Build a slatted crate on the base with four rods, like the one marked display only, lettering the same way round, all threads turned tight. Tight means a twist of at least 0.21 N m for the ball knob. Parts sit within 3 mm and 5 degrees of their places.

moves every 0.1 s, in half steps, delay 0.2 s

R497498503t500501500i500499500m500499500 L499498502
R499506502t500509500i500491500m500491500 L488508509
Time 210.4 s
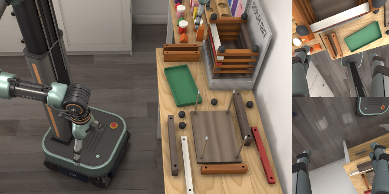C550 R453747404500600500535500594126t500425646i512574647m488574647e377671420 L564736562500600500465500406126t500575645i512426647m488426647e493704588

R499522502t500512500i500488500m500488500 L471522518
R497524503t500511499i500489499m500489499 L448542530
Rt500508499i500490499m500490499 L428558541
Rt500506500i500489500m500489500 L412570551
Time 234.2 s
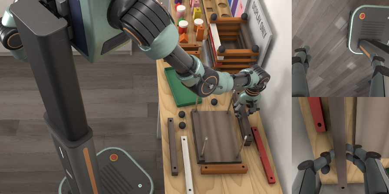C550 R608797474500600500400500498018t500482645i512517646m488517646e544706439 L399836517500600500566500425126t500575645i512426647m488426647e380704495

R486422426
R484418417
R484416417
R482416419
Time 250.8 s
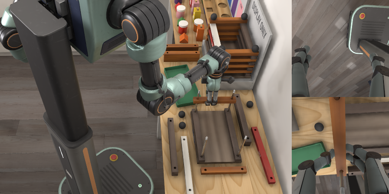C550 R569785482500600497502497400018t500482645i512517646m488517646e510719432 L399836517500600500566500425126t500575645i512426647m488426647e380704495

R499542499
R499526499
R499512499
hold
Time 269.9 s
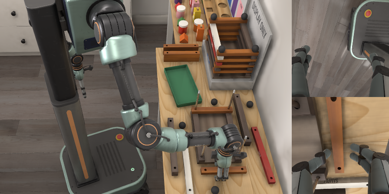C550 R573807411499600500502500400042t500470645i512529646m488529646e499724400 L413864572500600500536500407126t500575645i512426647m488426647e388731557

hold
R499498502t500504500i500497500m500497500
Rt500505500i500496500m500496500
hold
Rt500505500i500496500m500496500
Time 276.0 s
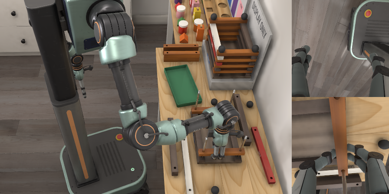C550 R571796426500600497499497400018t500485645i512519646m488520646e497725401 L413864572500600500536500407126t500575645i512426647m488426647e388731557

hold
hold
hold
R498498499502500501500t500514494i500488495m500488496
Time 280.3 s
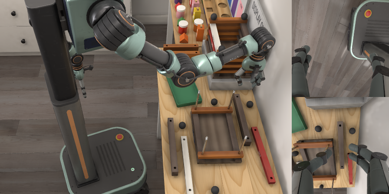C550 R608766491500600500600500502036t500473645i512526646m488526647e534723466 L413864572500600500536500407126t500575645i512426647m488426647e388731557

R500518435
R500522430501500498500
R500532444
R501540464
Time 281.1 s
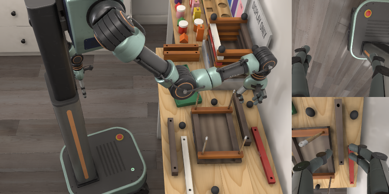C550 R608778475500600500600500502036t500473645i512526646m488526647e532726455 L413864572500600500536500407126t500575645i512426647m488426647e388731557

R498574499
R498564499
R498552499
R500538500
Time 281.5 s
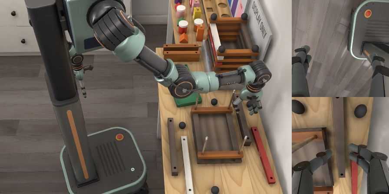C550 R608795474500600500600500502036t500473645i512526646m488526647e531726457 L413864572500600500536500407126t500575645i512426647m488426647e388731557

R497524501
hold
hold
R498496499
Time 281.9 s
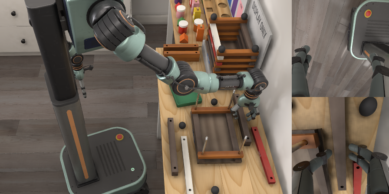C550 R608804475500600500600500502036t500473645i512526646m488526647e533725458 L413864572500600500536500407126t500575645i512426647m488426647e388731557

Rt500504500i500497500m500496500
Ri500496500m500495500
Rt500504500i500496500m500495500
Rt500504500i500496500m500495500
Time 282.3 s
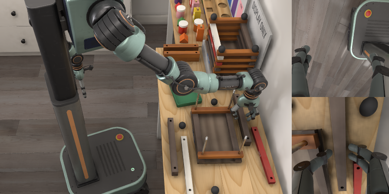C550 R608804475500600500600500502033t500475645i512525646m488524647e533725458 L413864572500600500536500407126t500575645i512426647m488426647e388731557

Rt500504500i500496500m500495500
Rt500504500i500496500m500495500
Rt500504500i500496500m500495500
Rt500499500i500496501m500500499
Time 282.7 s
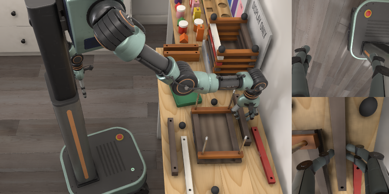C550 R608804475500600500600500502023t500479645i512520646m488519647e533725458 L413864572500600500536500407126t500575645i512426647m488426647e388731557

Rt500505498i500497499m500495498
Rt500517493i500489496m500486495
Rt500528487i500482492m500479492
Rt500530485i500479491m500477490
R498494499i500478490m500476490
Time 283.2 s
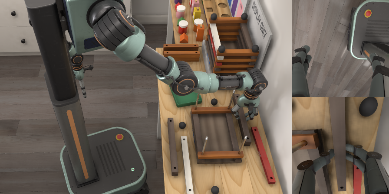C550 R608804475500600500600500502019t500481645i512517646m488517646e533725458 L413864572500600500536500407126t500575645i512426647m488426647e388731557

R498476499
R498450499
R498418499
R497394501
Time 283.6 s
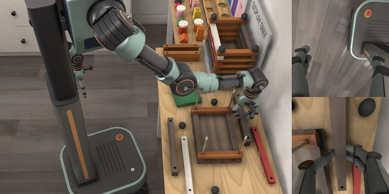C550 R608801475500600500600500502018t500482645i512517646m488517646e532725458 L413864572500600500536500407126t500575645i512426647m488426647e388731557

R498380499
R498378499
R497390496499494502500
R494404490499484502500
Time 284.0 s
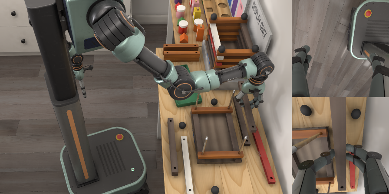C550 R608779474501600500600499502018t500482645i512517646m488517646e531727455 L413864572500600500536500407126t500575645i512426647m488426647e388731557

R488426471500458500500
R481450454500432500500
R476474442499414502500
R475490440499408502500
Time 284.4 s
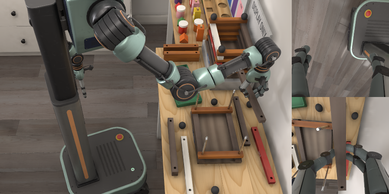C550 R607762471501600500598499522018t500482645i512517646m488517646e533725452 L413864573500600500536500407126t500575645i512426647m488426647e388731557

R473498439499406502500
R474500441502408501500
R472498441502408501500
R472498441500408500500
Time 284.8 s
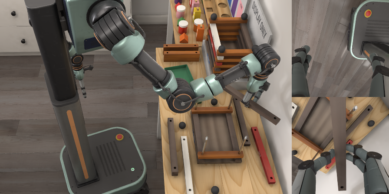C550 R602760459500600499565500576018t500482645i512517646m488517646e530727440 L413864572500600500536500407126t500575645i512426647m488426647e388731557

R469498448500408500500
R462498456500406500500
R451498468500408500500
R442496477500408500500
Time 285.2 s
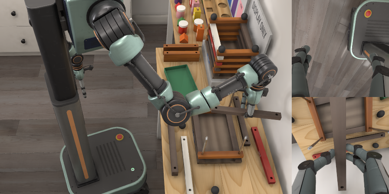C550 R596760447500600500505500600018t500482645i512517646m488517646e525726426 L413864572500600500536500407126t500575645i512426647m488426647e388731557

R439498484499408502500
R437498487499408502500
R437498487500408500500
R437498487500410500500
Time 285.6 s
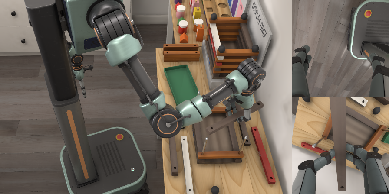C550 R585760443500600500442500582018t500482645i512517646m488517646e516724412 L413864572500600500536500407126t500575645i512426647m488426647e388731557

R437498487500410500500
R438498488499414502500
R453498491501434503500
R467498494501452503500
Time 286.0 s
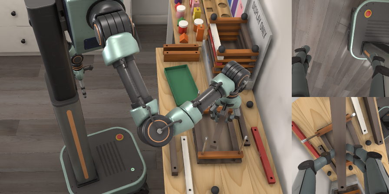C550 R572760440501600499405501530018t500482645i512517646m488517646e508716397 L413864572500600500536500407126t500575645i512426647m488426647e388731557

R481498497502472501500
R489498499500486500500
R496498500500494500500
hold
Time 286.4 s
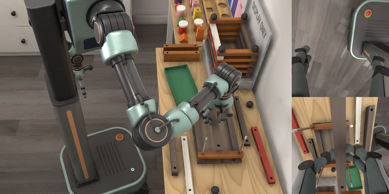C550 R566760438500600500400500499018t500482645i512517646m488517646e505706388 L413864572500600500536500407126t500575645i512426647m488426647e388731557

R499498502
hold
R497498505
R489500521
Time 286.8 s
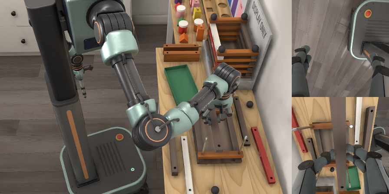C550 R565760438500600500400500498018t500482645i512517646m488517646e505704387 L413864572500600500536500407126t500575645i512426647m488426647e388731557

R479502541502500501500
R470504561501500503500
R467504568501498503500
R473508556t500528486i500477490
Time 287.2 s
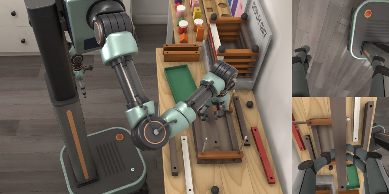C550 R563761444499600500400499498018t500482645i512517646m488517646e504710391 L413863572500600500536500407126t500575645i512426647m488426647e388731557

R483512534
R491514513499500502500
R496516503
R500516500
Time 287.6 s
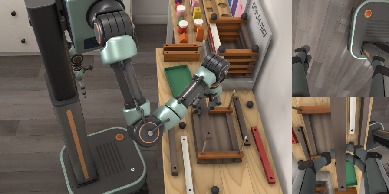C550 R558763454498600501400498497018t500482645i512517646m488517646e500727404 L413864572500600500536500407126t500575645i512426647m488426647e388731557

R500514500
R499508502
hold
hold
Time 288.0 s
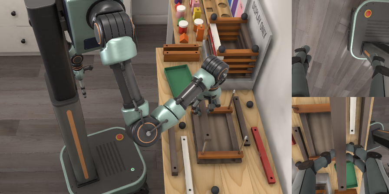C550 R558766454498600501400498497018t500482645i512517646m488517646e499730407 L413864572500600500536500407126t500575645i512426647m488426647e388731557

R498498499
hold
R500504500
R500510500
